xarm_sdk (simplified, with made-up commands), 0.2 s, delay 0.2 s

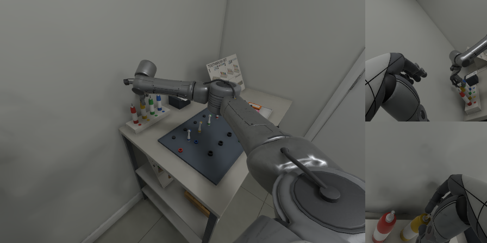R 854 -236 139, 2 9 -100, 98 -21 0, 12, tips 16 31 122, 18 71 124, 7 47 74, -11 44 66. L 561 226 369, 42 -51 -75, -44 61 -66, 104, tips 9 10 133, 25 -112 135, 6 -113 135, -11 -113 131. Base. Head -32 37. Camera 130 -46 550, 67 -42 -61, -53 -85 0
right.set_servo_cartesian([854.2, -235.5, 138.5, 179.9, -5.2, 78.2])
right.set_gripper_position(96)
right.move_thumb(16.5, 31.2, 122.2)
right.move_index(18.2, 71.5, 123.9)
right.move_middle(6.8, 46.8, 73.8)
right.move_ring(-10.6, 44.1, 65.6)
left.set_servo_cartesian([561.2, 225.8, 369.2, -138.8, 1.9, -142.8])
left.set_gripper_position(850)
left.move_thumb(8.8, 10.0, 133.1)
left.move_index(24.9, -112.4, 134.9)
left.move_middle(6.5, -112.6, 135.3)
left.move_ring(-11.4, -113.2, 131.3)
base.move(0.0, 0.0, 0.0)
head.move(-32.1, 37.1)

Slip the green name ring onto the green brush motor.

right.set_servo_cartesian([843.9, -243.1, 166.6, 179.9, -5.2, 75.6])
right.set_gripper_position(138)
right.move_thumb(15.9, 27.6, 122.2)
right.move_index(17.3, 74.8, 123.9)
right.move_middle(6.8, 46.7, 80.1)
right.move_ring(-10.6, 43.3, 70.8)
left.set_servo_cartesian([561.2, 225.9, 369.2, -138.8, 1.9, -142.8])
left.move_thumb(8.8, 9.9, 133.1)
left.move_index(24.9, -112.5, 134.8)
head.move(-32.0, 37.1)
